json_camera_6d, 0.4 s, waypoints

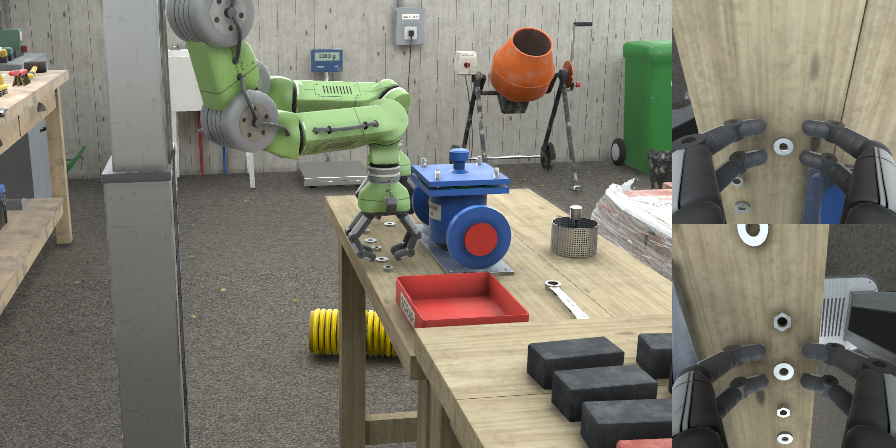R 88 65 1678, 1 96 26, -99 4 -13, 34, tips 18 -25 131, 18 25 130, -18 25 131, -18 -25 130. L 113 -14 1957, 1 96 26, 99 -5 13, 34, tips 18 25 131, 18 -25 131, -18 -25 131, -18 25 130. Base. Camera 1315, -1 -96 -26
{"right": {"position": [0.088, 0.065, 1.678], "rotation": [0.139, 0.260, -0.955, -0.990, 0.044, -0.132], "gripper": 0.034, "thumb": [0.018, -0.025, 0.131], "index": [0.018, 0.025, 0.130], "middle": [-0.018, 0.025, 0.131], "ring": [-0.018, -0.025, 0.130]}, "left": {"position": [0.113, -0.014, 1.957], "rotation": [-0.140, -0.258, 0.956, 0.990, -0.049, 0.132], "gripper": 0.034, "thumb": [0.018, 0.025, 0.131], "index": [0.018, -0.025, 0.131], "middle": [-0.018, -0.025, 0.131], "ring": [-0.018, 0.025, 0.130]}, "base": [0.000, 0.000, 0.000]}

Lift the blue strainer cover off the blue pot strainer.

{"right": {"position": [0.093, -0.035, 1.647], "rotation": [0.097, 0.278, -0.956, -0.995, 0.029, -0.093], "gripper": 0.034, "thumb": [0.018, -0.024, 0.131], "index": [0.018, 0.024, 0.130], "middle": [-0.018, 0.023, 0.131], "ring": [-0.018, -0.024, 0.131]}, "left": {"position": [0.115, -0.138, 1.919], "rotation": [-0.140, -0.257, 0.956, 0.990, -0.048, 0.132], "gripper": 0.034, "thumb": [0.018, 0.026, 0.131], "index": [0.018, -0.026, 0.131], "middle": [-0.018, -0.026, 0.131], "ring": [-0.018, 0.026, 0.130]}, "base": [0.000, 0.000, 0.000]}
